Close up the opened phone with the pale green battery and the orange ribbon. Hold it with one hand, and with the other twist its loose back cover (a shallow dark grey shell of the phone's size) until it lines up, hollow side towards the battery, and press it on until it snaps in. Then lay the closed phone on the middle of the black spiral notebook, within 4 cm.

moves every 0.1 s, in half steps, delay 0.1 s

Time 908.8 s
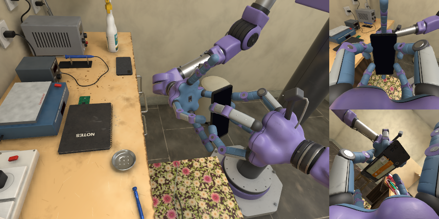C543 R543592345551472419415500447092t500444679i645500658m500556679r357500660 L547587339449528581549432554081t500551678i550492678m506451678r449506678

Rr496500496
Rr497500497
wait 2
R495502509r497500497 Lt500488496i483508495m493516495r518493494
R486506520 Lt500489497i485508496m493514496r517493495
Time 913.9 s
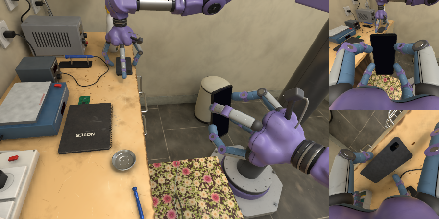C543 R460626462500600500402500482080t500451679i645500659m500550679r354500657 L547587339449528581549432554080t500551678i550492678m507451677r448506678

Rt500512500m500487500
Rt500512500m500487500
Rt500505498i500500499m500492497r502500502
Ri498500502r506500505
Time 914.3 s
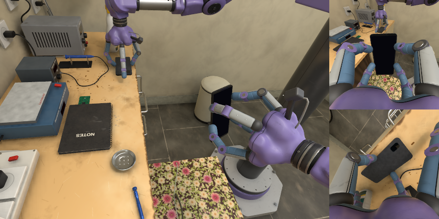C543 R460625462500600500402500481064t500459680i644500659m500543681r354500658 L547587339449528581549432554080t500551678i550492678m507451677r448506678

Ri498500502r507500506
Rt500507498i499500501m500489497r506500505
Rt500507499i498500501r507500505
Ri497500502m500489497r506500504
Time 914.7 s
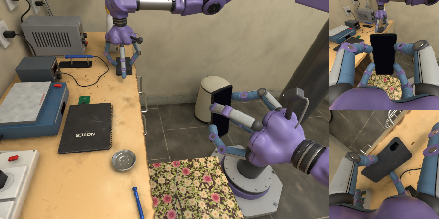C543 R459625462500600500402500481056t500462678i639500663m500538678r364500665 L547587339449528581549432554080t500551678i550492678m507451677r448506678

Rt500508498i497500502m500488496r506500504
Rt500509497i493500505m500486495r505500504
Rt500510496i492500506m500485494r505500504
R500504500i492500505m500484494r505500503
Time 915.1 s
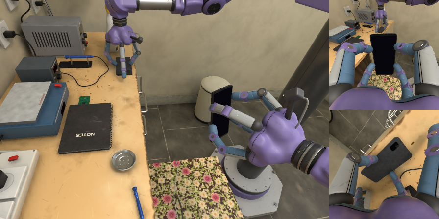C543 R459625462500600500402500482056t500462679i634500667m500538679r369500669 L547587339449528581549432554080t500551678i550492678m507451677r448506678

Rt500511495i494500504m500483493r503500502
R501498499t500512495i495500503m500482493r503500501
R503492500t500513495i494500503m500481492r504500502
R501484501t500514494m500479491r504500502
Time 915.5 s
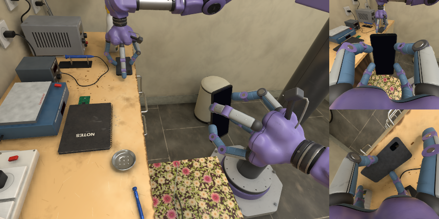C543 R460625462500600500402500481056t500462679i626500672m500538679r374500672 L547587339449528581549432554080t500551678i550492678m507451677r448506678

R499478501t500515494i495500503m500478491r505500503
R497480500i495500502m500477490r506500503
R500488500t500516493i495500503m500476489r506500503
hold
